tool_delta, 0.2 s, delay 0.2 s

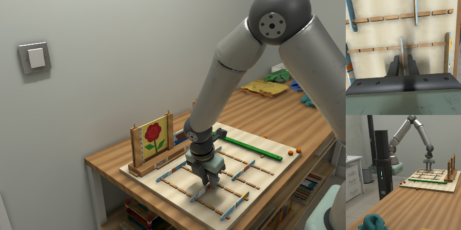R 105 552 720, 19 96 20, 73 0 -69, 20. Base. Camera 593, -1 40 92, 100 2 0

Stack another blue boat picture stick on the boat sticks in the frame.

R499500502500500500480 B500500500
